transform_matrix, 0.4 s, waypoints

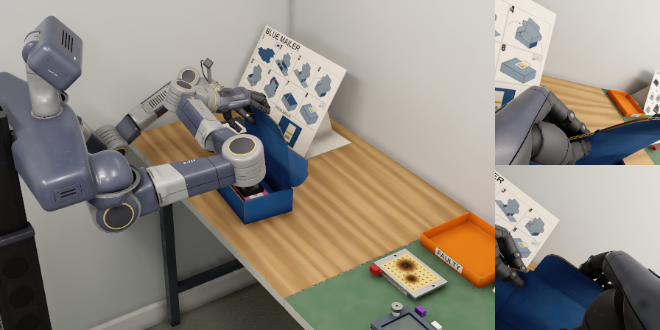R 573 24 242, 52 -4 -86, 85 -6 52, 69, tips 15 5 124, 22 90 125, 4 89 125, -13 90 122, -27 91 108. L 641 98 183, -7 -93 -37, -100 8 -1, 0, tips 16 -35 125, 23 -46 124, 4 -48 125, -12 -48 122, -28 -88 110. Base. Camera -377 -1495 1221, 45 72 -53, 85 -53 0
right matrix: 0.074 0.853 0.516 0.573 0.997 -0.064 -0.038 0.024 0.001 0.517 -0.856 0.242; gripper: 0.069; thumb: 0.015 0.005 0.124; index: 0.022 0.090 0.125; middle: 0.004 0.089 0.125; ring: -0.013 0.090 0.122; little: -0.027 0.091 0.108
left matrix: -0.039 -0.997 -0.073 0.641 -0.371 0.082 -0.925 0.098 0.928 -0.009 -0.372 0.183; gripper: 0.000; thumb: 0.016 -0.035 0.125; index: 0.023 -0.046 0.124; middle: 0.004 -0.048 0.125; ring: -0.012 -0.048 0.122; little: -0.028 -0.088 0.110
base: 0.000 0.000 0.000

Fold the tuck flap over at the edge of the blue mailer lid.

right matrix: 0.072 0.830 0.553 0.553 0.997 -0.060 -0.040 0.026 0.000 0.555 -0.832 0.204; gripper: 0.067; index: 0.021 0.088 0.125; middle: 0.004 0.087 0.125; ring: -0.013 0.088 0.121; little: -0.028 0.090 0.109
left matrix: -0.029 -0.997 -0.071 0.643 -0.375 0.077 -0.924 0.099 0.927 -0.001 -0.376 0.177; thumb: 0.017 -0.065 0.112; index: 0.019 -0.034 0.118; middle: 0.005 -0.044 0.122; ring: -0.012 -0.044 0.120; little: -0.028 -0.089 0.110
